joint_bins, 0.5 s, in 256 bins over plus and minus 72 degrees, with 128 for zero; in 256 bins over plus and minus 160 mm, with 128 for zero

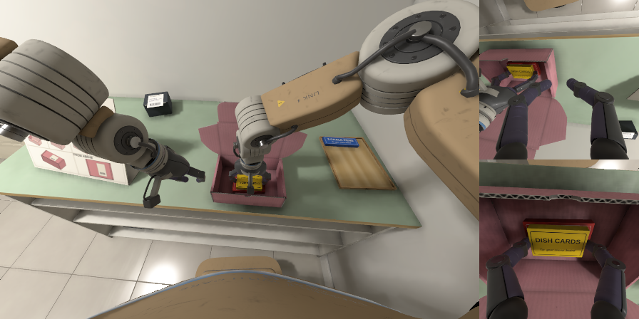R joints 110 -10 -124 91 -56 7 107, 396 -44 38, 17 -2 -99, 11 99 0, 84, tips 0 -52 146, 0 48 147. L joints 118 24 -101 135 -68 -4 104, 338 123 151, 28 -20 -94, 15 98 -16, 24, tips 0 21 146, 0 -20 147. Torso joints 460. Base. Head -2 51. Camera 101 -1 524, 63 -2 -78, -3 -100 0

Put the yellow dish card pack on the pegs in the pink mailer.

128 128 128 128 128 128 128 184 128 108 129 128 154 130 128 128 128 128 128 128 128 49 128 128 128 128 128 128 128 128 128 128 128 128
